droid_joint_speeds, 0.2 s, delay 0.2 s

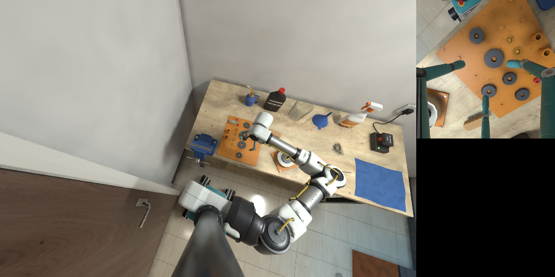R joints 72 34 -84 121 75 -94 55, 467 -49 107, 0 0 -100, 85 52 0, 93, tips 0 -53 199, 46 26 199, -46 26 199. Torso joints 497. Base. Camera 27 19 1096, 32 17 -93, 46 -89 0

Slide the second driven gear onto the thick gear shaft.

[-0.11, -0.05, -0.08, -0.12, -0.12, 0.09, -0.08, 0.47, 0.000, 0.000, 0.000, 0.000, 0.000, 0.000, 0.000, 0.000, 0.000, 0.000, 0.000, 0.000, 0.00]
